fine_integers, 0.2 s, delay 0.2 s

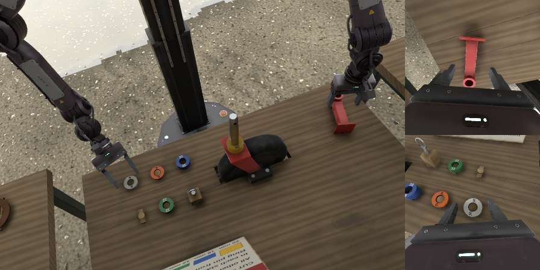R 363 -351 764, 70 21 -68, 28 -96 0, 70. L 457 436 816, 0 0 -100, -39 -92 0, 80. Base. Camera 858 -140 1614, -53 10 -84, 38 92 -13
36280,-35067,76424,-27496,-3934,-11943,7009,45724,43631,81564,-30765,6239,37,8000,0,0,0

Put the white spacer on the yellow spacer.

36933,-34740,74278,-27501,-3941,-11902,4009,45732,43653,81549,-30768,6240,35,8000,-5,0,0
